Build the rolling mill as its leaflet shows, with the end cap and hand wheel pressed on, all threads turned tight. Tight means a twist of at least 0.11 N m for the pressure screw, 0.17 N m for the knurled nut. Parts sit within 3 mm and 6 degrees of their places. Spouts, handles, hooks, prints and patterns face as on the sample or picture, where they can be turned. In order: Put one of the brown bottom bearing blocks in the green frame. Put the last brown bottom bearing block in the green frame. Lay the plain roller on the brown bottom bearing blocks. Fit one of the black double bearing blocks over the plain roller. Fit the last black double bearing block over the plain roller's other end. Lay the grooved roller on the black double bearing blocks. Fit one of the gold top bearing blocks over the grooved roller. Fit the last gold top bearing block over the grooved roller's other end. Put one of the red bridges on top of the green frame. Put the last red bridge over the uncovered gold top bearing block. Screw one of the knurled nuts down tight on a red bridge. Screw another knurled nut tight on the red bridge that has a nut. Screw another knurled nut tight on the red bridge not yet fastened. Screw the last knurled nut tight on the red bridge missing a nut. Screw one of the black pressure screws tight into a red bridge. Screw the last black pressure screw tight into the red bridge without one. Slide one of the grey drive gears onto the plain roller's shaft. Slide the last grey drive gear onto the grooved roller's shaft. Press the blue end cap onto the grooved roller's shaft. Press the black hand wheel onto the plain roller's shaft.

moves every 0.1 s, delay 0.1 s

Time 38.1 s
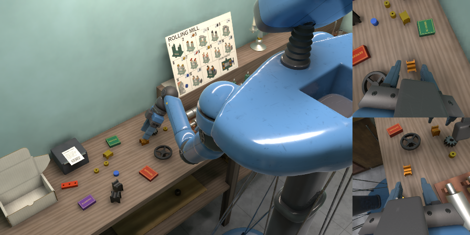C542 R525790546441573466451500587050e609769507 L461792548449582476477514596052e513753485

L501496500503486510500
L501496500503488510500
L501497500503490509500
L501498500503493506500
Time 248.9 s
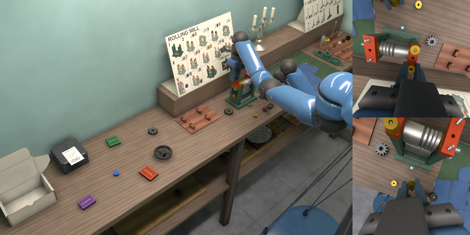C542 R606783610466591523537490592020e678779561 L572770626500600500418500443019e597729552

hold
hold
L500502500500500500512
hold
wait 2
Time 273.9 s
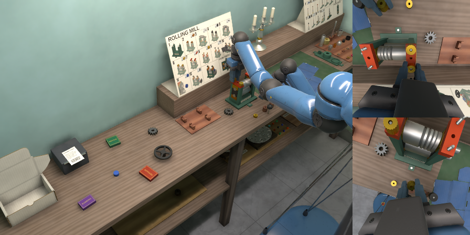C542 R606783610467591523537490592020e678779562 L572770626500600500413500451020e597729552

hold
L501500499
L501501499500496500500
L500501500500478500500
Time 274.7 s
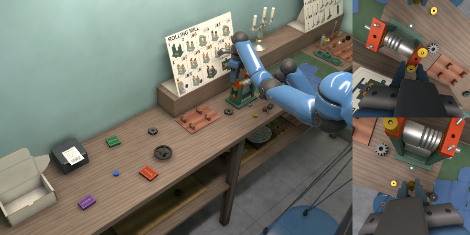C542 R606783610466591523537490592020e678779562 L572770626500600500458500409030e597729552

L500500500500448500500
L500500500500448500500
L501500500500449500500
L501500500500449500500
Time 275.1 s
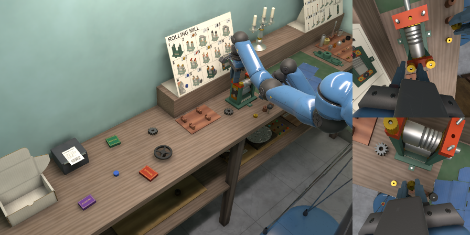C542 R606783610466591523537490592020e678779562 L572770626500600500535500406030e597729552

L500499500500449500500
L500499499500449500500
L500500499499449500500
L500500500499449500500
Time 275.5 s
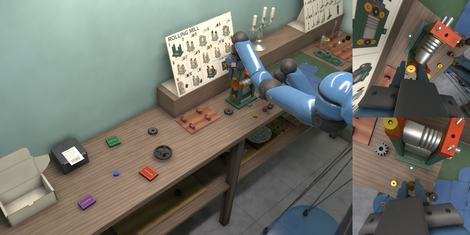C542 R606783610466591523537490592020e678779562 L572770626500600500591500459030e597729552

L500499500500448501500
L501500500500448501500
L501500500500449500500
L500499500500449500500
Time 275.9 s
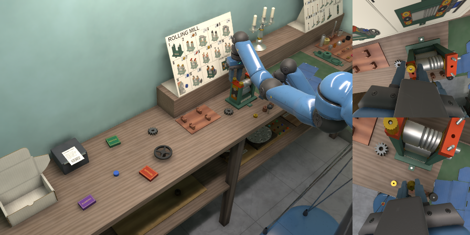C542 R606783610466591523537490592020e678779561 L572770626500600499593501536030e597729553

L500499499500449500500
L500500499500449500500
L500500500500449500500
L500499500500449501500
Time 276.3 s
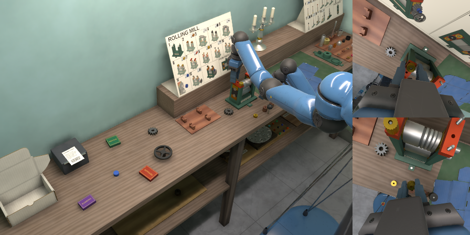C542 R606783610466591523537490592020e678779562 L572770626500600499541501591030e597729553

L500499500500448501500
L500500500501448500500
L500500500501449500500
L500500499500449500500
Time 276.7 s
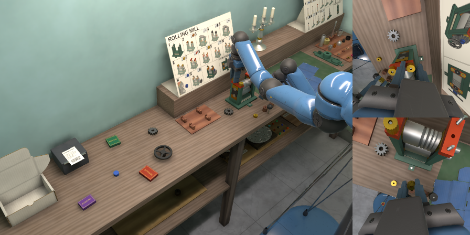C542 R606783610466591523537490592020e678779561 L572770626500600500463500593030e597729552

L500499500500449500500
L500499500500449500500
L501499500500449500500
L501500499500448501500
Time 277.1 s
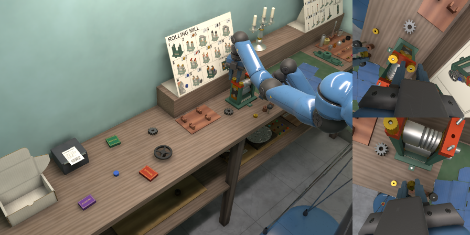C542 R606783610466591523537490592020e678779561 L572770626500600500408500540030e597729552

L500500499500452501500
L500500500500471500500
L500499500500490500500
L500499500
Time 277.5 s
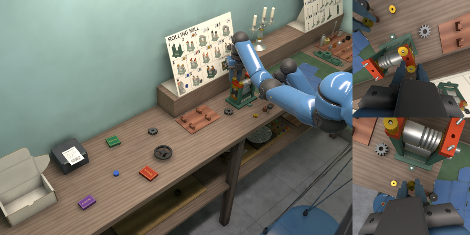C542 R606783610466591523537490592020e678779561 L572770626500600500401500485030e597729552

hold
L500500500500500500493
hold
hold
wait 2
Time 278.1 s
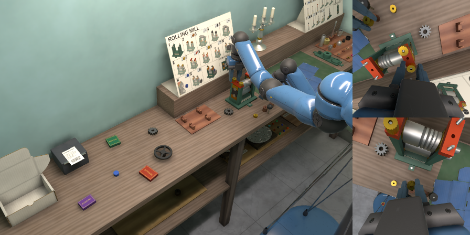C542 R606783610466591523537490592020e678779562 L572770626500600500401500484029e597729552

L500499500500501500493
hold
L500499500500500500493
hold
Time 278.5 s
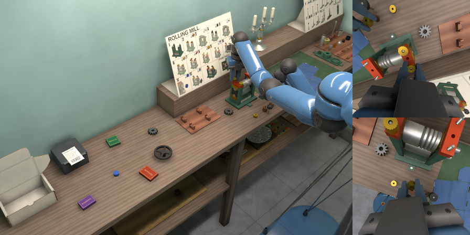C542 R606783610466591523537490592020e678779561 L572770626500600499401500485020e597729552

L500499500500500500493
L500499500500503500504
L500499500500522500500
L500499500500542500500
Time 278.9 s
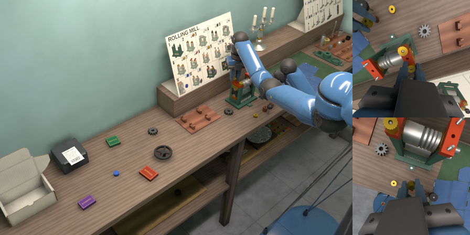C542 R606783610466591523537490592020e678779561 L572770626500600499400500492019e597729552

L500499500500550500500
L500499500500552499500
L500499500500552499500
L500499500500552500500
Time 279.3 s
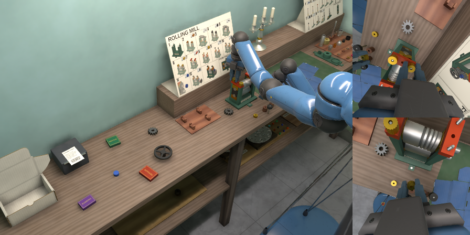C542 R606783610466591523537490592020e678779561 L572770626500600500422500563019e597729552

L500499500500552500500
L500499500500552500500
L500499500500552500500
L500499500500552499500
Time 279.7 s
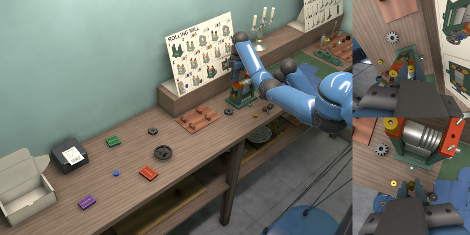C542 R606783610466591523537490592020e678779561 L572770626500600500491500600019e597729552

L500499500500552499500
L500499500500552500500
L500499500500552500500
L500499500500552500500
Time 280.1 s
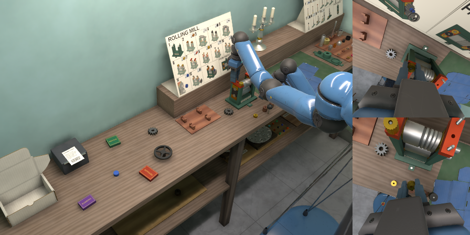C542 R606783610466591523537490592020e678779561 L572770626500600500565500576019e597729552

L500499500500552500500
L500499500500552500500
L500499500500552500500
L500499500500549500500
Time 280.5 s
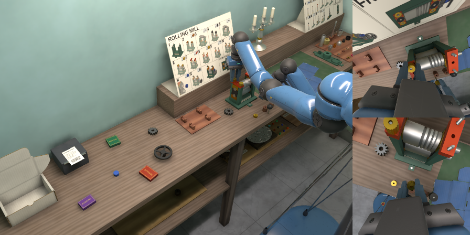C542 R606783610466591523537490592020e678779562 L572770626500600500600500507019e597729552

L500499500500531500500
L500499500500512500504
hold
hold
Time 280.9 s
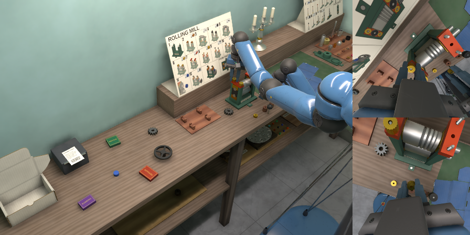C542 R606783610466591523537490592020e678779562 L572770626500600500596500470020e597729552

hold
L500499499
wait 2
L500499499500515500500
L500499499500527500500
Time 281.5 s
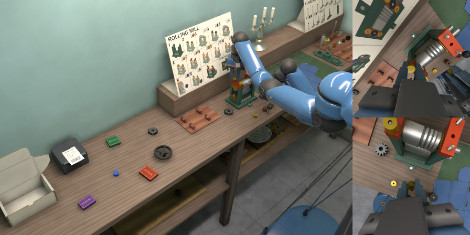C542 R606783611466591523537490592020e678779562 L572770626500600500595500470020e597729552

L500499500500520500500
hold
hold
L500499500500500500523
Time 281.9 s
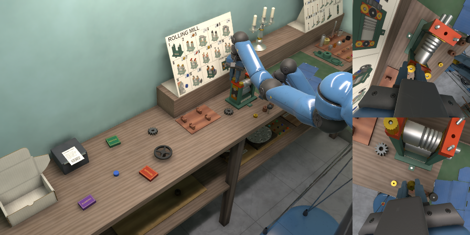C542 R606783610466591523537490592020e678779561 L572770626500600500585500447020e597729552

hold
hold
hold
hold
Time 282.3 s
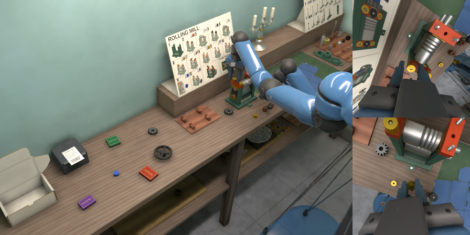C542 R606783610466591523537490592020e678779561 L572770626500600500585500447043e597729552

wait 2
L501497500
L501493500
L500487500
L500483499
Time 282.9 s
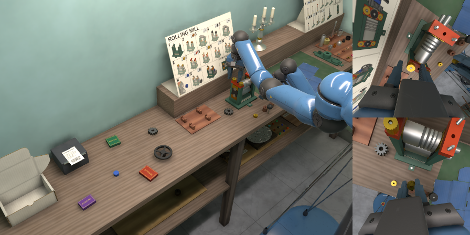C542 R606783610466591523537490592020e678779562 L572769626500600500585500447043e597728553

L500484499
L500489499
L500494499
L500497500
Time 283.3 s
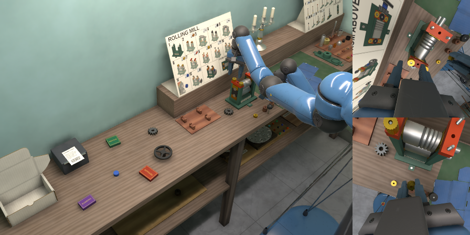C542 R606783610466591523537490592020e678779562 L572762626500600500585500447043e597726553

hold
hold
hold
R500496500e500496500 L500496500e500496500
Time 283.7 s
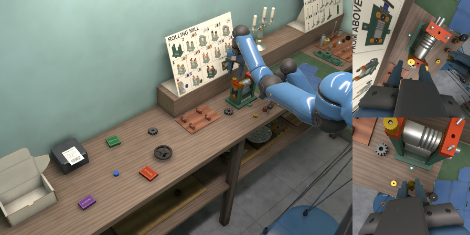C542 R606783610466591523537490592020e678779561 L572762626500600500585500447043e597726554

R500489500e500490500 L500490500e500490500
R500482500e500483500 L500483500e500484500
R501477499e499480501 L501477499e500480500
R501474499e498479501 L501474499e500478501
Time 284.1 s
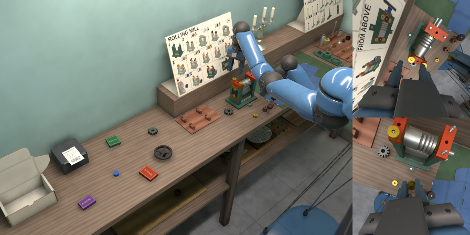C542 R606777611466591523537490592020e678774562 L572756626500600500585500447043e597721554

R500477499e499479501 L500477499e500479500
R500479500e500479500 L500479500e500479500
R500480500e500480500 L500480500e500479500
R500480500e500480500 L500480500e500480500
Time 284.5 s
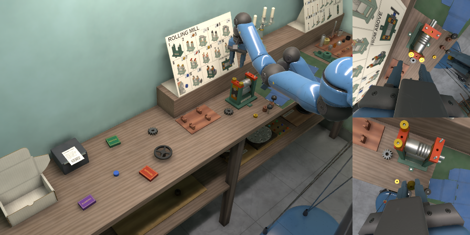C542 R606767610467591523537490592020e677765562 L572746626500600500585500447043e597712554

R500481500e501480500 L500481499e500481500
R500480500e501480500 L500480499e500480500
R500479499e500480500 L500479500e500480500
R500480499e500480500 L500480500e500480500
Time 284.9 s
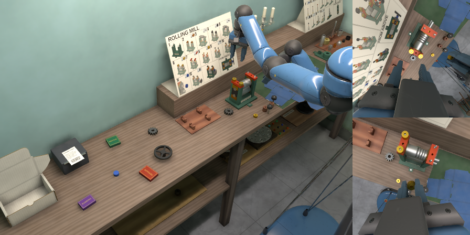C542 R606758610466591523537490592020e677756562 L572737626500600500585500447043e597703554

R500481500e501480499 L501481500e500481500
R501485500e503481498 L501485500e501483499
R501492500e503488498 L500492500e500489499
hold
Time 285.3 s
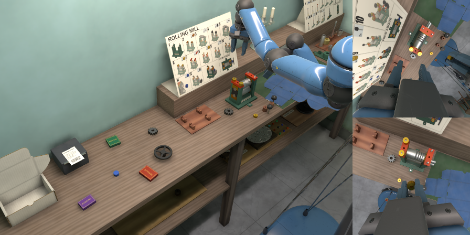C542 R606751610466591523537490592020e678747562 L572729626500600500585500447043e597694554

hold
hold
L500498500
hold
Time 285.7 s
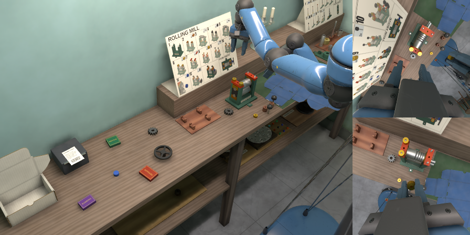C542 R606751610467591523537490592020e678746561 L572730626500600500585500447043e597693554

R500499500500499500500 L500499499501500501500
R499500502500497498500 L498499499503500501500
R498503505500495496500 L494499497505500502500
R498505508500492495500 L487500492508500504500
